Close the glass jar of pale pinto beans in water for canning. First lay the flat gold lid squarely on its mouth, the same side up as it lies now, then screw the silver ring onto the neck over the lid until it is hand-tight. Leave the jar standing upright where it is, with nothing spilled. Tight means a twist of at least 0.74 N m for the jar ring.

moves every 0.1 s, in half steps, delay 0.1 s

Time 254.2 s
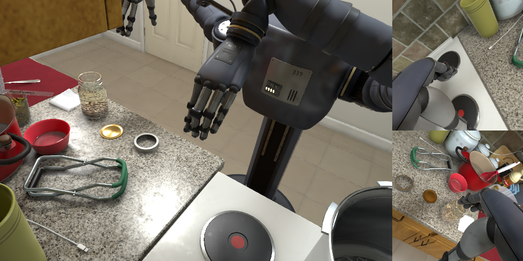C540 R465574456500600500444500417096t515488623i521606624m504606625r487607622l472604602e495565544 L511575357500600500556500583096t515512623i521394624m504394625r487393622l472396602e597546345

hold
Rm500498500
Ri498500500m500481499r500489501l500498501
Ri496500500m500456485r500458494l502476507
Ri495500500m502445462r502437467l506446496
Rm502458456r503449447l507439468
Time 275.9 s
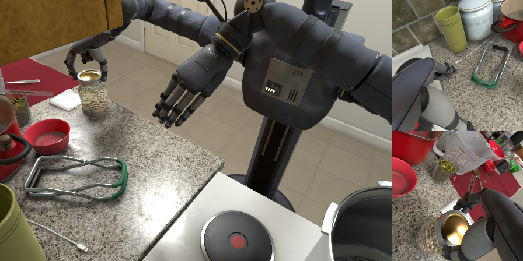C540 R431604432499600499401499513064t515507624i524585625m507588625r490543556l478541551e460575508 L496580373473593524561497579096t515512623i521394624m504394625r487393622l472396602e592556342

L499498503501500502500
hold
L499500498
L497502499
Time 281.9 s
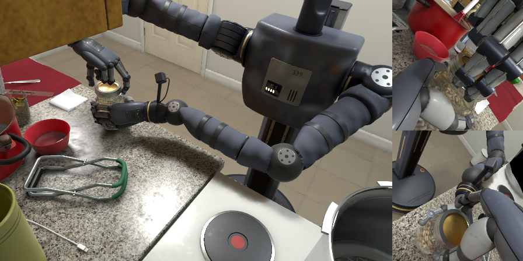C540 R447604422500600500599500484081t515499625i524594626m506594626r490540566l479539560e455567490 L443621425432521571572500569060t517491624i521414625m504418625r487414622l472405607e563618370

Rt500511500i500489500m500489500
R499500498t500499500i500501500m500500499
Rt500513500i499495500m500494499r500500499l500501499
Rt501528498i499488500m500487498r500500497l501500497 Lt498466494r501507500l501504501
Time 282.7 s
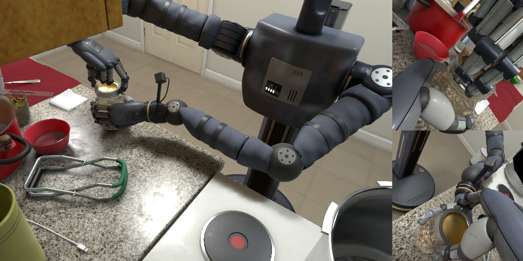C540 R446604421500600500599500483065t516507625i524587626m506588625r490540563l479539557e455567490 L443621425432521571572500569059t517491623i521415625m504418625r488414622l472405607e562618370

R499502504498604501500r500500497l500500498 L501500502
R499502503498608501500r500500497l500500498
R500502500500610500500
R500502500500610500500m499479496r500501497l500501498 Lm500504499l502503501
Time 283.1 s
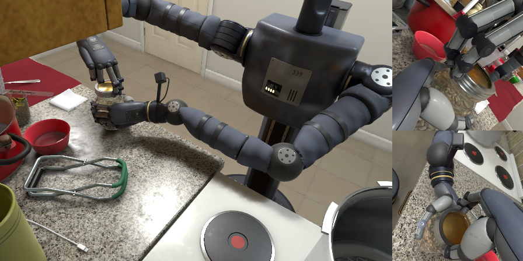C540 R447605421500600500563500422065t515508625i525587626m507588625r490540560l479539554e459576507 L443621425433521571573500569060t516491623i521415625m504418625r488414622l472405607e562618370

R498504501498606501500
R498504501498604501500
R498504501500604500500
R498504501500604500500t502536493m499480496r499501499l500501499
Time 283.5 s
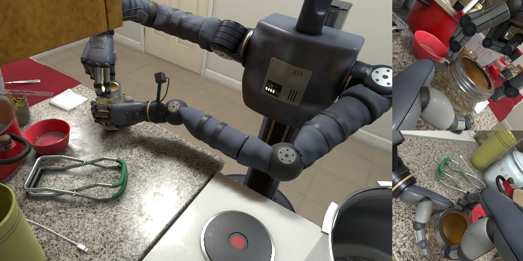C540 R447605421500600500488500401065t516507625i524587626m507587625r490541557l479540552e464585517 L443621425433521571573500569060t516491623i521415625m504418625r488414622l473404607e562618370

R498504501500606500500
R498504501500608500500e480456462 Le502502499
R500506500502610499500t501535493i498481498r500502499l500501500
R498504501503608501500t501533495i498482499m500482497
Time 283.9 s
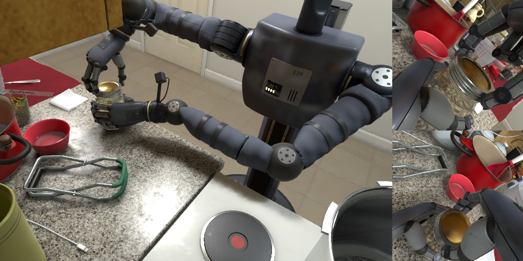C540 R447605421501600500422500438065t516507625i524586626m506587625r490542556l478541551e462581514 L443621425433521571573500569060t515491623i521415625m504418625r488414622l473404607e562618370

R500504500503592501500t501531495i498484498m500483497
R501504502502572499500t501530496i498485499m500484498e488448441
R499504504502560499500t506528497i497487499m499485498
R499504504502558499500t512526498i497489500 Ll500503501
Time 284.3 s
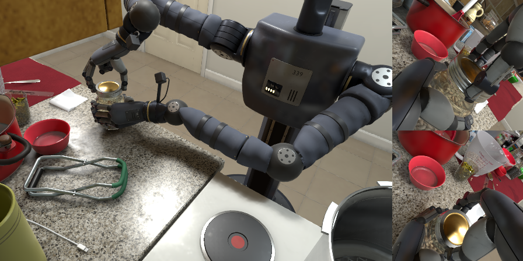C540 R447605421500600499400500500064t508507624i526585625m508587625r490543556l478542551e458568500 L443620426433521572573500568060t515491623i521415625m504418625r488414622l473404607e562618370

R501504504502542499500t516524499m497486498
Rt518521499i496492499m497487498
Rt519527498i496490499m497485498
Rt518532496i495488499m497483497 Lt501465495i500514500r500506499l500505502
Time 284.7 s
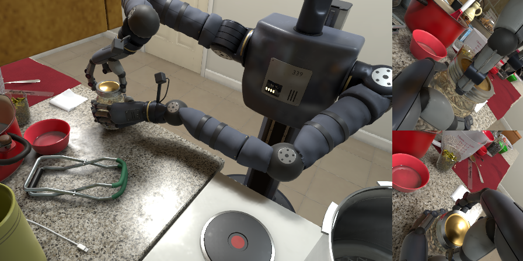C540 R447605420499600499403499526064t507506624i526584626m509588625r490543556l478542551e457564493 L443620426434521573574500567060t514491623i521415625m504418625r488414622l472403606e562617369

R502502506501506497500t517533496i495487499m497482497
R501502504501518497500
R501502504501532497500t517533495m497482497e500480475
R501502504501528497500
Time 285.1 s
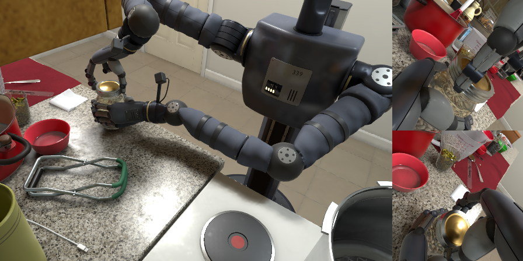C540 R447605421499600500404499528064t510507624i526584625m508588625r490543556l478542551e457563493 L443620426435521573574500567060t514491623i522415625m504418625r488414622l472404606e562617369

Rt519533495i495486499 Lt502464495i499514500r500507499
hold
hold
Rt520533495m496482497 Lt502469496i499512500m500503499r500506500l500504502
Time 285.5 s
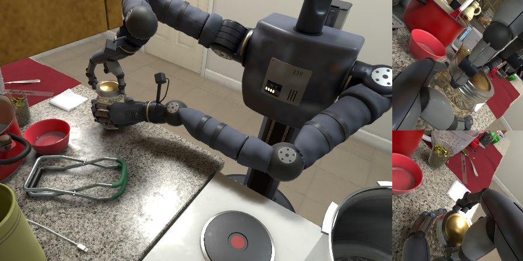C540 R446605421499600500407499537064t511507624i525584625m508588625r490543556l478542551e457561491 L443620426435521573575500566060t514492623i522415625m504418625r488414621l472404607e562617369

Lt501487500i500505500m500501500r500502500l500501501
Lt500501500i500499500m500499500r500499500l500499500
Rt520534495 Lt500502500i500498500m500498500r500498500l500498499
Rt515534494i496484499m498482497 Lt500503500i500498500m500498499r500497500l500497498
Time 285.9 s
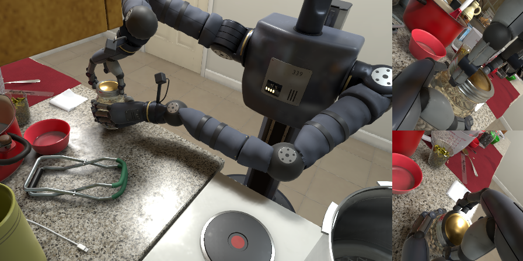C540 R446605421499600500407499537065t517507625i524585626m506588625r490543556l478542551e457561491 L443620426435521573575500566063t515493623i522414625m504417626r488414622l472404607e562617369

R502502499t502532494m500485497 Lt500504500i500497500m500496500r500496500l500496498
Rt496531495i499483498m501486497 Lt500509500i500491500m500489500r500490500l499493496
Rt492530495 Lt501516500i499485500m500482500r500483500l500495498
Rt491528496i501484498m502487497 Lt501518498m500482500r500486500l500496498
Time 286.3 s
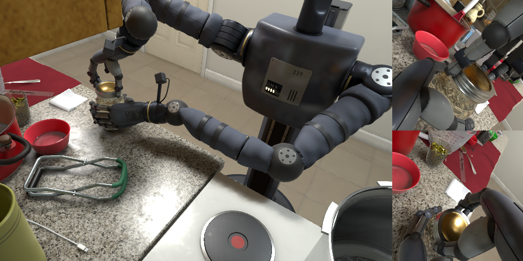C540 R447606421500600500408500539062t530509624i521586626m503585625r490543556l478542551e457561490 L443621425433521571573500569073t514498623i522409625m504412625r488408622l472399604e563618369

R502502499500502500500t489527497i501485499m503488498 Lt501510499i499495500r500491500l500499500
Rt489526497i501486499 Li500496499
Rt489525497i500487499m502489498 Lr500499500
Rt489527496m501487498 L500500500t500497501i500497499
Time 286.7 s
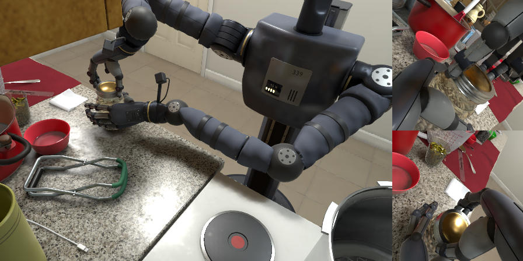C540 R447606421500600500409500541063t525507625i523586625m505586625r490543556l478542551e457561490 L443621425432521571572500569096t515516622i521395625m504394625r487393622l472396602e563618370

R501494502t489528496i500486499m501486498 L514496483l500499500
R501484502 L532494463t500495502
R498474501 L545490448i500501500
R498468501t500529496m501483497 L549486449t500499501i500502501e543490443
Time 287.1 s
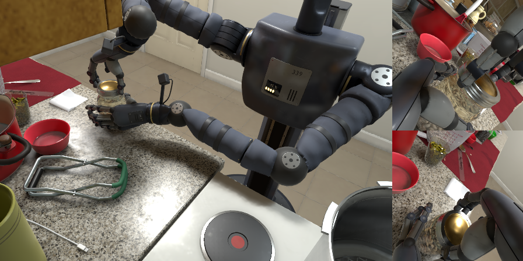C540 R447605422500600500409500541064t514507624i524585625m506588626r490543556l478542551e457561490 L446620421432521571572500569096t515513623i521392624m504394625r487393622l472396603e566619366

R481474514500492500500 L551480448e545482442
R458480532500482500500 L553474448t500501500e549478441
R444488543500478500500 L554468445e552472440
R442492541498478501500t503530496 L554462445e553466442
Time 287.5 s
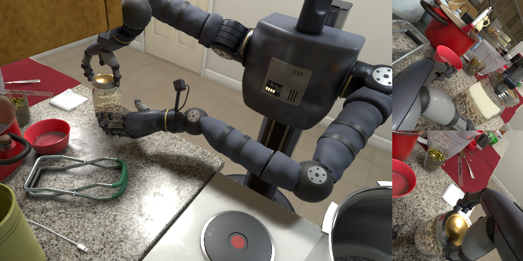C540 R442600424501600500406500534064t513507624i524585625m507588626r490543556l478542551e457563495 L457616410432521571572500569096t515512623i521394624m504394625r487393622l472397603e575616353

R453498531499482503500 L539470463e536472461
R467504523501486502500 L516486484
R483510514 L504498499
R494514506
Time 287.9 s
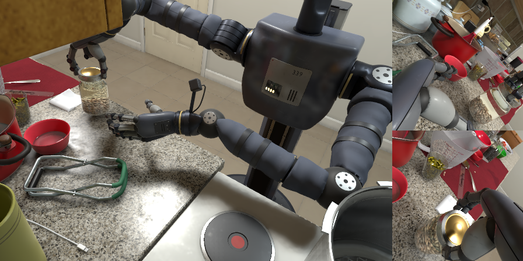C540 R431601432500600500402500521064t514507624i524585625m507588626r490543556l478542551e459571505 L465610402432521571572500569096t515512623i521394624m504394625r487393622l472397603e583611345

R500512500
R504510499
R504506499
hold
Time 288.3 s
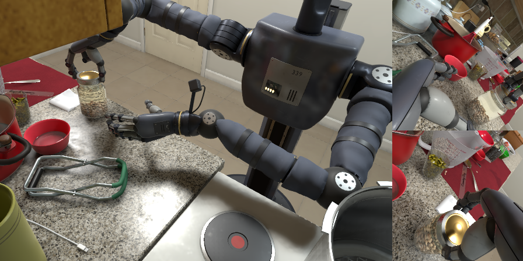C540 R430605432500600500402500521064t515507625i524585625m507588626r490543556l478542551e459573506 L465611402433521571572500569096t515512623i521394624m504394625r487393622l472397603e583611345

R503500501500500500500
hold
hold
R501504502t501518499i499492500m500490499
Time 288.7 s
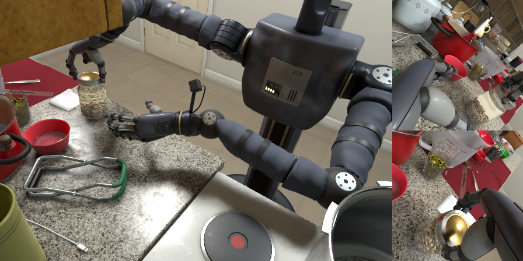C540 R430605432500600500402500520064t515507625i524585625m507588626r490543556l478542551e459573506 L465611402433521571572500569096t515512623i521394624m504394625r487393622l472397603e583611345

Rt500503500i500499500m500498500
Rt500499500i500501500m500501500
Rt499498500i500503500m500503500
Rt499497500i500503500m500504500
